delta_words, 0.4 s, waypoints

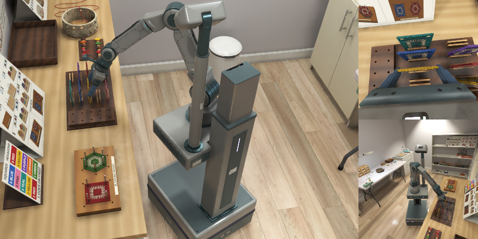R -377 1371 1547, -49 86 -10, -19 0 98, 95. Base. Camera 1458, 3 71 70, 100 -4 0

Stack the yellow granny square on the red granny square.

R right 4 up 51 near 19 tipaway 0 close 10 B500500500
